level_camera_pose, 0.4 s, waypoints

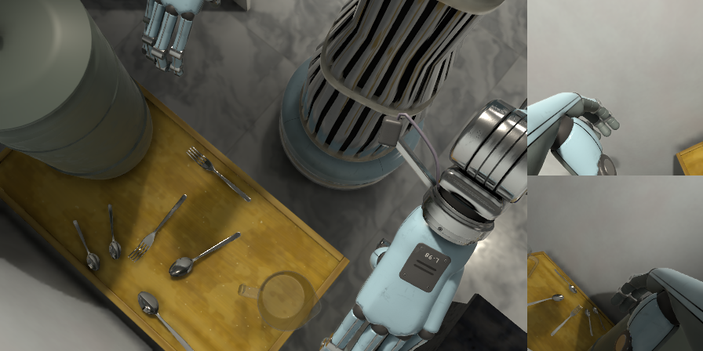R -107 694 368, 0 100 0, -48 0 -88, 108, tips 16 23 126, 25 155 127, 7 155 127, -11 156 122, -28 156 103. L 118 568 -37, 0 100 0, 48 0 88, 108, tips 16 -23 126, 25 -155 127, 6 -155 127, -11 -156 122, -28 -156 103. Camera 1091, 1 98 19, 100 -1 0
R473673342500600500452500412108t500500500i500500500m500500500r500500500l500500500 L530642241500600500548500588108t500500500i500500500m500500500r500500500l500500500

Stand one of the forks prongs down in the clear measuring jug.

R473674342 L529642241500600500548500588095i494500500m498556492r499548501l502530515
